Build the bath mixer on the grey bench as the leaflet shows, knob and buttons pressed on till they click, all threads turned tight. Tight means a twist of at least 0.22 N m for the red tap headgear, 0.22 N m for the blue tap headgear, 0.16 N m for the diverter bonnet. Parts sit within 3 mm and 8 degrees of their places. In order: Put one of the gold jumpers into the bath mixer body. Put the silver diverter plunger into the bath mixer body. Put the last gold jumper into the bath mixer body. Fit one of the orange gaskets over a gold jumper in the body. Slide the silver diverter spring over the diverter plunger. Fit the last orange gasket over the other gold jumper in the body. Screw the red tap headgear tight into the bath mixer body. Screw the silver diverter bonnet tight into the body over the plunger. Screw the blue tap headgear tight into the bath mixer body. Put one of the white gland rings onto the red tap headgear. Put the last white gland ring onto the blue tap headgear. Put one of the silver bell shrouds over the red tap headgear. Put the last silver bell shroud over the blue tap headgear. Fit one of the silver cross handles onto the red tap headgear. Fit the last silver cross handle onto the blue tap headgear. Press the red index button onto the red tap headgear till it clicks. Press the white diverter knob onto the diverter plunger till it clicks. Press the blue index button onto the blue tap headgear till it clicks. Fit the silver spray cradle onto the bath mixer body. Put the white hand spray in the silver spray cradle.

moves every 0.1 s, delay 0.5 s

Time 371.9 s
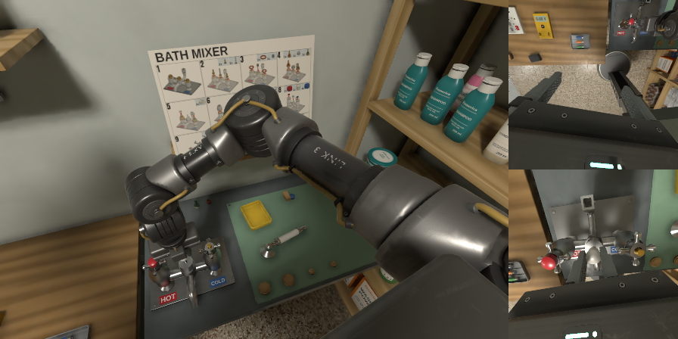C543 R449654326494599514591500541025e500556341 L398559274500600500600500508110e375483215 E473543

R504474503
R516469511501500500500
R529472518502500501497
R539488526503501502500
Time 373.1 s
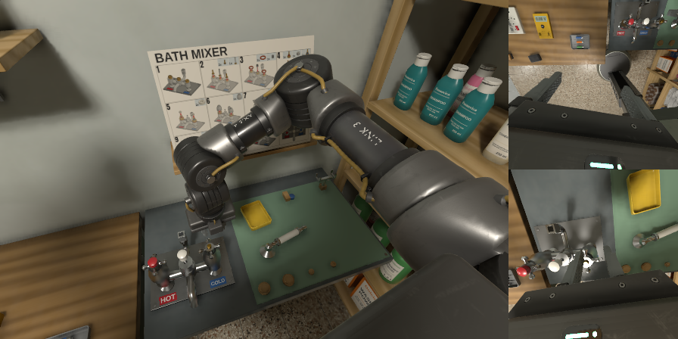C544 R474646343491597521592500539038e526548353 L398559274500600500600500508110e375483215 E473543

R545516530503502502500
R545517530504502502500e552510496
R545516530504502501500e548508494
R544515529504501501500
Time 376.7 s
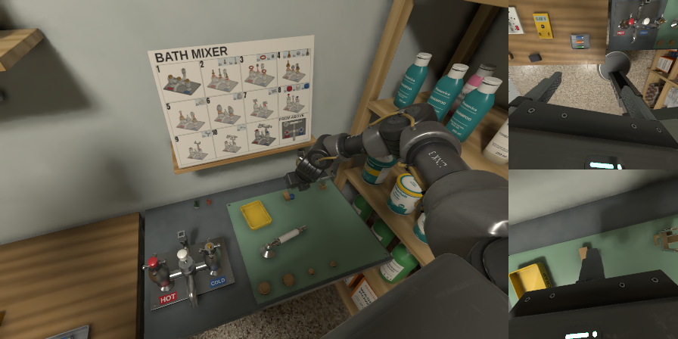C543 R535677413486590541595500531000e578572353 L398559274500600500600500508110e375483215 E473543

R501507495
R502503493
R502501492
R503500492
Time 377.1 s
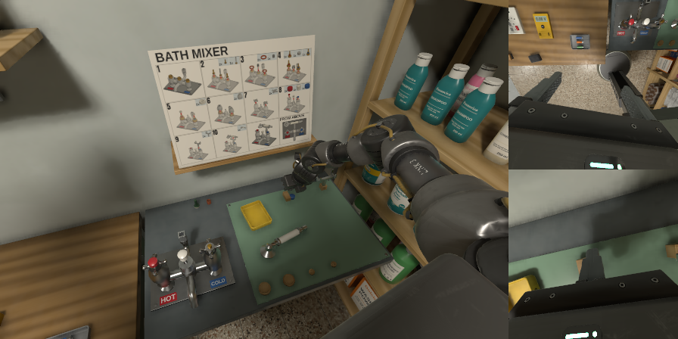C544 R535685416487590541595500531000e572578352 L398559274500600500600500508110e375483215 E473543

R503500491
R503500491
R502500492
R502500496
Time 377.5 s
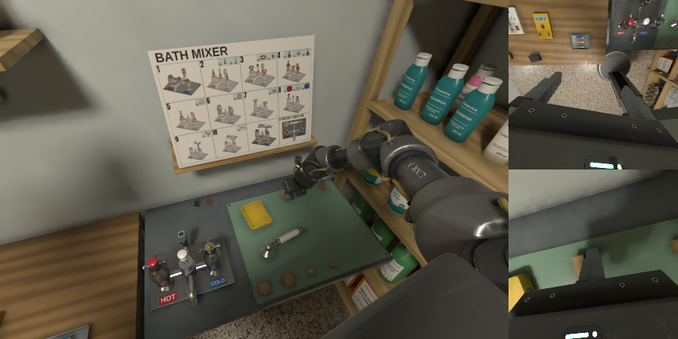C543 R536687413487590541595500531000e574579352 L398559274500600500600500508110e375483215 E473543

hold
R500498501
R499495503
R499489503
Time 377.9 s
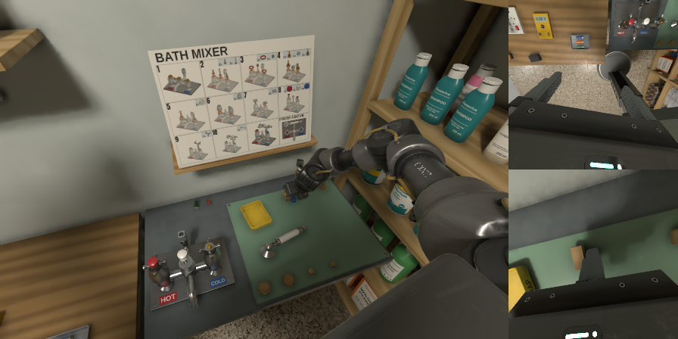C543 R537687409486590542595500531000e577578351 L398559274500600500600500508110e375483215 E473543

R499483501
R500481500
R500484500
R500491500
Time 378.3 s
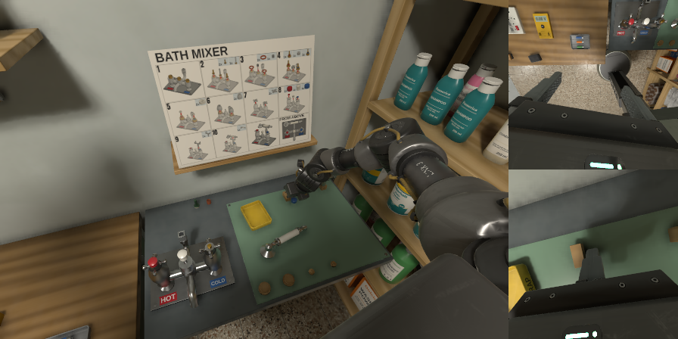C543 R537686410486590541595500531000e577578351 L398559274500600500600500508110e375483215 E473543

hold
R500500500
hold
R501499499500499500538
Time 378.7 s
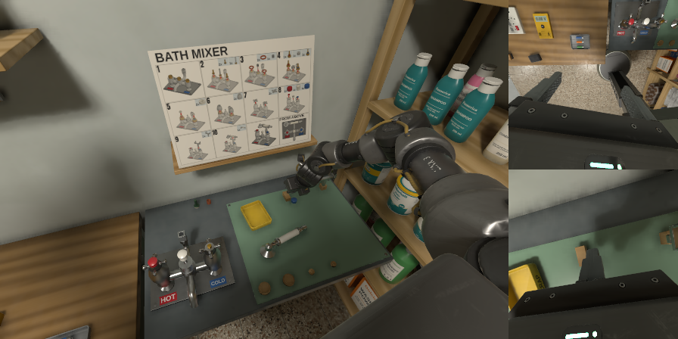C543 R537679410487590541595500531000e580573352 L398559274500600500600500508110e375483215 E473543

R502498496500493500500
R504497493500486500500
R506496489500479500500e520495494
R507495486500474500500e524495492
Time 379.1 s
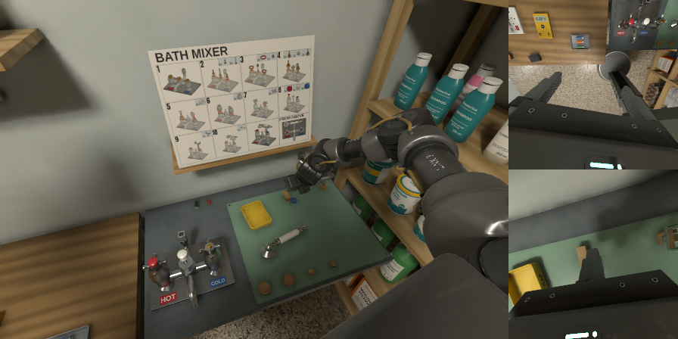C544 R537679410486590541595500531000e581572352 L398559274500600500600500508110e375483215 E473543

R509495485500472500500e524495491
R508495485500473500500e521497491
R506496488500479500500
R504497492500485500500
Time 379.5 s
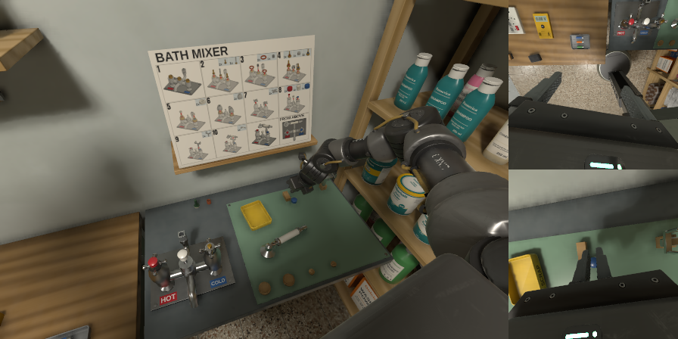C543 R538678407479590538588500548027e586571350 L398559274500600500600500508110e375483215 E473543

R501498496500492501500
hold
hold
hold
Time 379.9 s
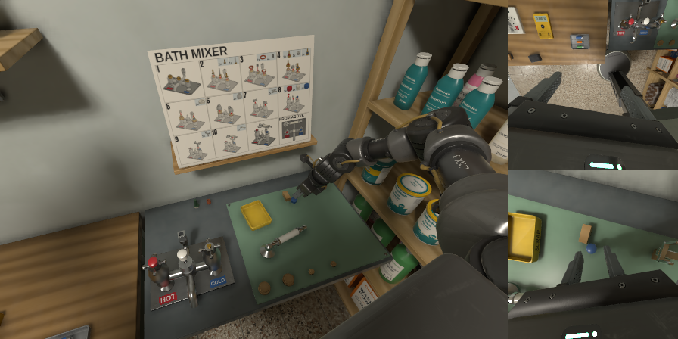C543 R542676401467590528564500577038e594569347 L398559274500600500600500508110e375483215 E473543

hold
R496509503
R492518505
R491521506
R492520506
R493517505
